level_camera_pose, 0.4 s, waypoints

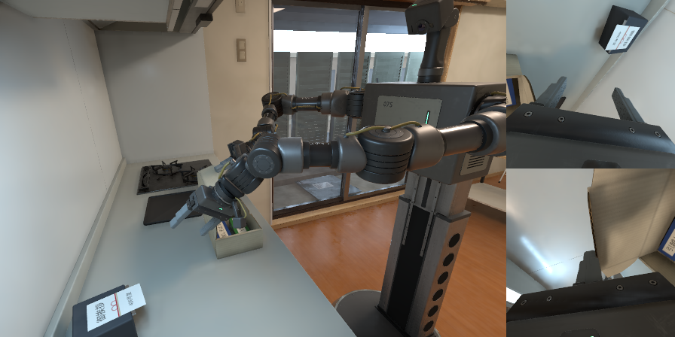R -130 299 817, -76 26 -59, 22 96 15, 0. L -174 360 551, -72 70 2, -61 -61 -51, 85. Base. Camera 557, -1 35 94, 100 3 0
R467575454424526441522596515000 L457590388428570502439439449085 B500500500

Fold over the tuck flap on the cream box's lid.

R467584454424527441522596516000
